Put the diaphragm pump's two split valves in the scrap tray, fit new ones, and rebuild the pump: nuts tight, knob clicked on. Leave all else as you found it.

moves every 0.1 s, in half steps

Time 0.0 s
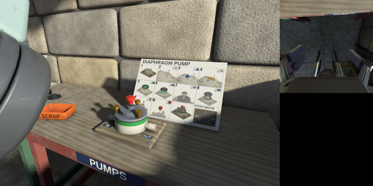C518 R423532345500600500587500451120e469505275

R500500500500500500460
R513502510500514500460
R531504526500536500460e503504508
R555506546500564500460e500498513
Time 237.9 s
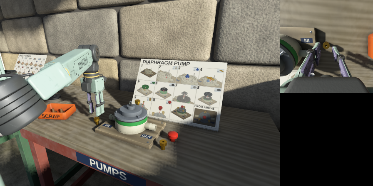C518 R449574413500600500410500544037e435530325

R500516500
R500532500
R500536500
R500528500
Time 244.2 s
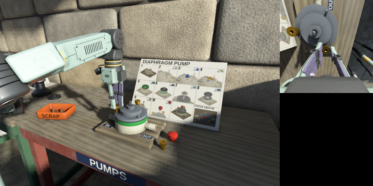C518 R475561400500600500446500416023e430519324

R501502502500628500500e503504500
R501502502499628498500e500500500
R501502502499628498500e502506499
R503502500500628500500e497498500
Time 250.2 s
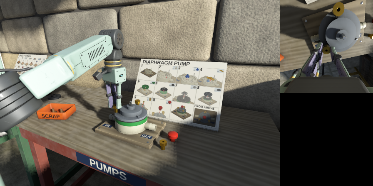C518 R475561400500600500572500430023e434528324

R500500500500598500500e479456499
R500500500500620500500
R500500500500624500500e480462501
R500500500500626500500e493486501
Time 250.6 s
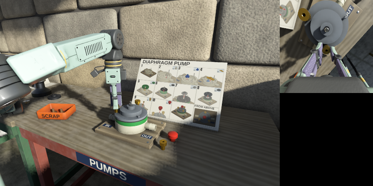C518 R475561400500600500495500400023e430519324

R500500500500624500500e500500500
R500500500500626500500e500500500
R500500500500626500500e499498498
R500500500500626500500e502504499
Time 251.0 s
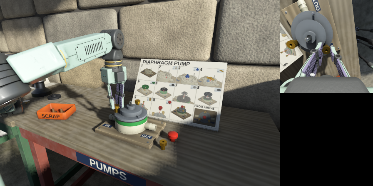C518 R475561400500600500419500441023e430519324

R500500500500624500500e499500498
R500500500500624500500e500502500
R500500500502624499500e497498500
R500500500500626500500e500500500
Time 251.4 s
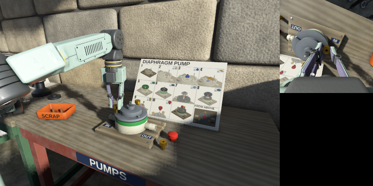C518 R475561400500600500404500526023e430519324

R501500502500626500500e500498500
R501500502500624500500e502504499
R501500502500624500500e500500500
R500500500499624498500e500500500
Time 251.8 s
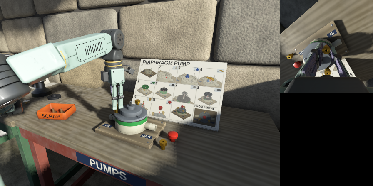C518 R475561400500600500459500591023e430519324

R500500500499626498500e500498500
R500500500500626500500e500502500
R501500502500626500500e500500500
R501500502500624500500e501500502
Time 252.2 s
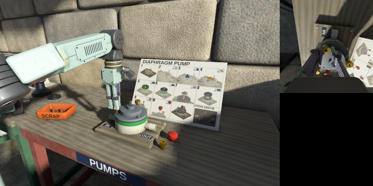C518 R475561400500600500546500589023e430519324

R500500500500626500500e498496501
R500500500500626500500e500500500
R500500500500624500500e500500500
R500500500500628500500e503502500
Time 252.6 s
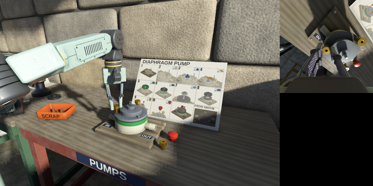C518 R475561400500600500598500521023e429519324

R500500500500620500500e498496501
R500500500500578500500
hold
hold
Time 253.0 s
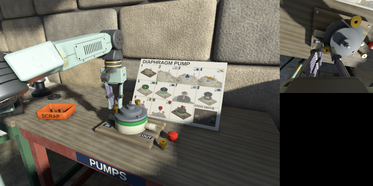C518 R475561400500600500597500475023e429518324

R500500500500500500500
R500500500500500500510
R500500500500496500500
R500500500500484500500
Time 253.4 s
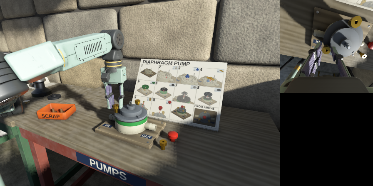C518 R475561400500600500597500477033e429518324

R500500500500444500500
R500500500500402500500
R500500500500378500500e513524500
R500500500500376500500e506510501
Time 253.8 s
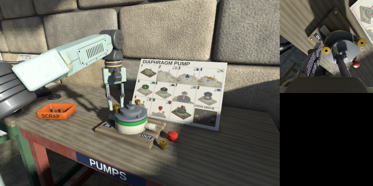C518 R475561400500600500590500544033e432523324

R500500500500374500500e503504500
R500500500500374500500e500498500
R500500500500372500500e501500502
R500500500500374500500e497496500
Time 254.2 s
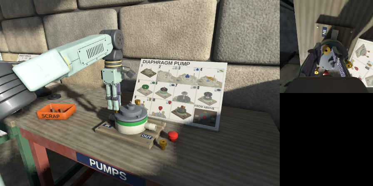C518 R475561400500600500522500598033e432523324

R500500500500374500500e503506500
R500500500500374500500e499498498
R500500500500374500500e499498498
R500500500500372500500e500500500
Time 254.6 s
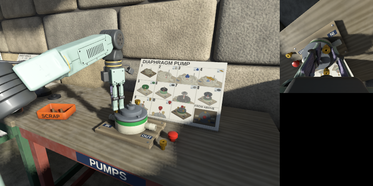C518 R475561400500600500437500578033e432523324

R500500500500374500500e497496500
R500500500500374500500e502506499
R500500500500376500500e499498498
R500502500500374500500e500502500
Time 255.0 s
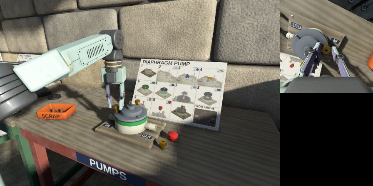C518 R475561400500600500400500499033e432524324

R500500500500374500500e497496500
R500500500500374500500e497496500
R500498500500376500500e503502500
R500500500500376500500e500500500
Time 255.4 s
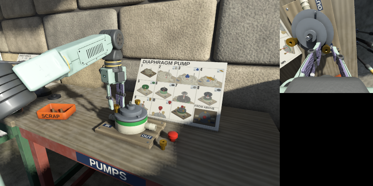C518 R475561400500600500439500421033e432523324

R500500500500376500500e503506500
R500500500500374500500e498496501
R500500500500376500500e498496501
R500500500500376500500e500500500
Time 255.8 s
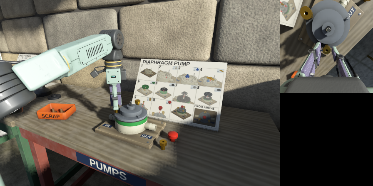C518 R475561400500600500523500403033e432523324

R500500500500372500500
R500500500500382500500e518534503
R500502500500422500500
hold
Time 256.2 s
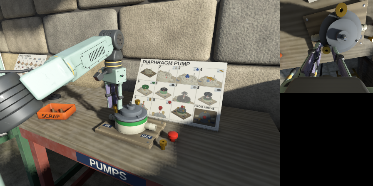C518 R475562400500600500579500439033e434528324

hold
R500500500500500500500
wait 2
R500500500500504500484
R500500500500508500500
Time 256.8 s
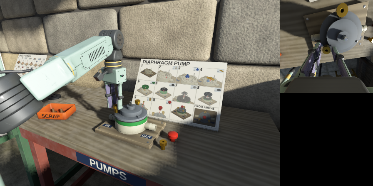C518 R475562400500600500579500438032e434528324

R500500500500510500500
R500500500500518500500
R498498501500556500500
R498500501500596500500
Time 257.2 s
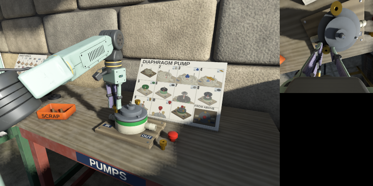C518 R475562400500600500565500424023e433527324

R498500501500620500500e474448500
R498500501500622500500e478454502
R498500501500622500500e491480502
R500500503500624500500e501498502
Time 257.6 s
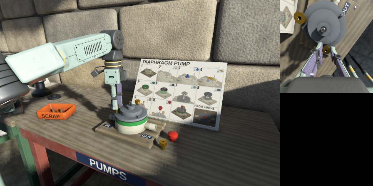C518 R475562400500600500484500401023e429519324

R500500503500624500500e504504502
R500500503500624500500e503504500
R501500502500624500500e500498500
R501500502500626500500e498496501
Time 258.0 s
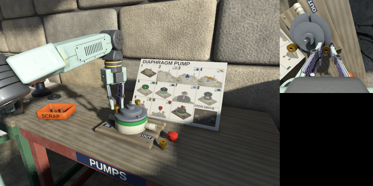C518 R475562400500600499413500450023e430519324

R501500502502626499500e503504500
R501500502502624499500e502504499
R501500502500624500500e502502499
R501500502500626500500e500500500
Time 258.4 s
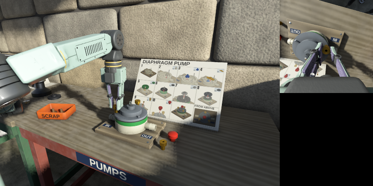C518 R475562400500600500407500536023e430519324

R501500502500626500500e497498500
R501500502500626500500e500500500
R502500499499626498500e499500498
R502500499499626498500e502504499
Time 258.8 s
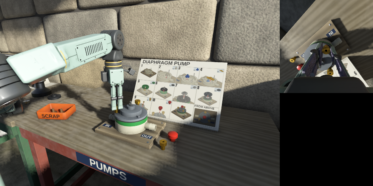C518 R475562400499600500470500595023e430519324

R502500499499626498500e499500498
R500500500500624500500e497496500
R500500500500628500500e497496500
R500500500500624500500e500500500
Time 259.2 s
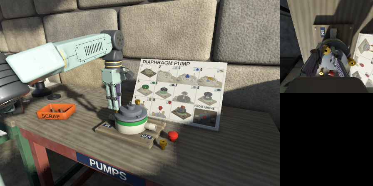C518 R475562400500600500556500583023e429519324

R500500500500624500500e502504499
R499500498500624500500e500500500
R499500498500626500500e497496500
R499500498500618500500e498496501
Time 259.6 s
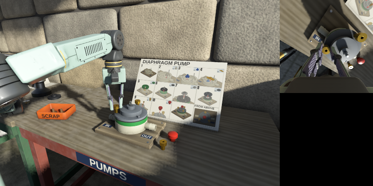C518 R475562400500600500600500508023e429519324

R500500500500574500500
R498500501500530500500
hold
hold
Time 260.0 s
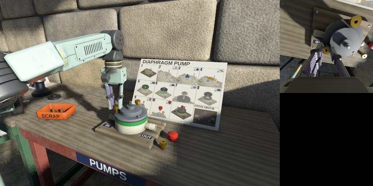C518 R475562400500600500597500475023e429518324

R498500501500496500510
R498500501500484500500
R500500500500444500500e514530499
R500500500500402500500e520538499
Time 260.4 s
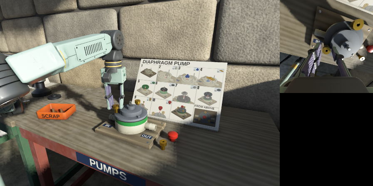C518 R475562400500600500600500491033e430520324

R500500500500378500500e513524500
R500500500500376500500e506508501
R499500498499372498500e501502502
R500500500500374500500e500500500
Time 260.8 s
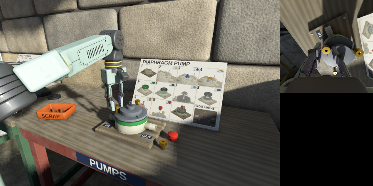C518 R475562400500600500571500571033e432524324

R500500500500372500500e501502502
R500500500500376500500e498496501
R500500500500374500500e500500500
R500500500500376500500e500498500
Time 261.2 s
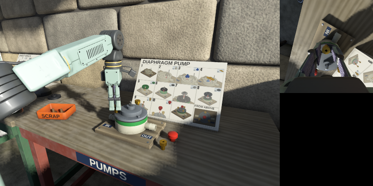C518 R475562400500600500489500599033e432524324

R502500499500372500500e500498500
R500500500500372500500e500500500
R500500500500376500500e497496500
R500500500500374500500e503504500
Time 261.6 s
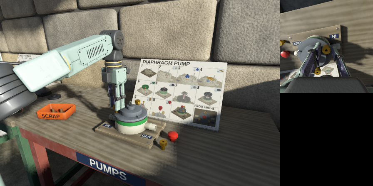C518 R475562400500600500415500552033e432523324

R500500500500374500500e499498498
R500500500500374500500e500500500
R500500500500376500500e498498501
R500500500500372500500e497496500
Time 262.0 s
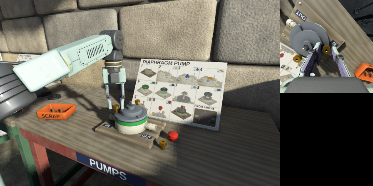C518 R475562400500600500406500466033e432523324

R500500500500372500500e500500500
R500500500500374500500e500498500
R500500500500376500500e503504500
R500500500500374500500e500500500
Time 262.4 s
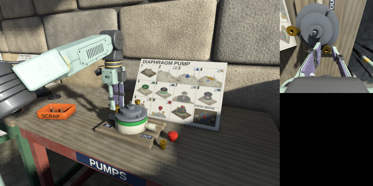C518 R475562400500600500468500405033e432523324

R500500500500372500500e500500500
R500500500500372500500e500500500
R500500500500376500500
R500500500500384500500e517534502
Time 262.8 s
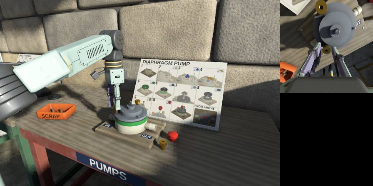C518 R475562400500600500555500416033e433525324

R500500500500424500500
R500500500
hold
hold
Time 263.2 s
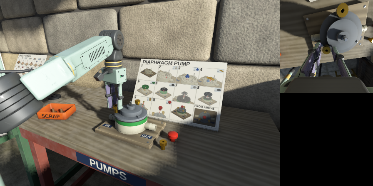C518 R475562400500600500579500439033e434528324

R500500500500504500484
R500500500500508500500
R500500500500510500500
R500500500500518500500
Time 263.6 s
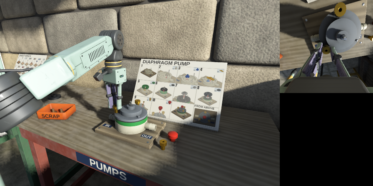C518 R475562400500600500576500435023e434528324

R500500500500556500500
R500500500500596500500
R500500500500618500500e474450500
R498500501500624500500e478458502
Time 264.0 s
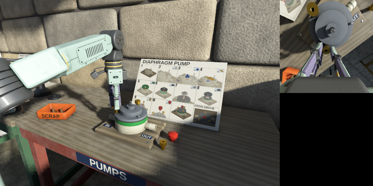C518 R475562400500600500518500402023e431522324

R498500501500626500500e488478502
R498500501500626500500e500498500
R498500501500624500500e500498500
R498500501500626500500e503504500
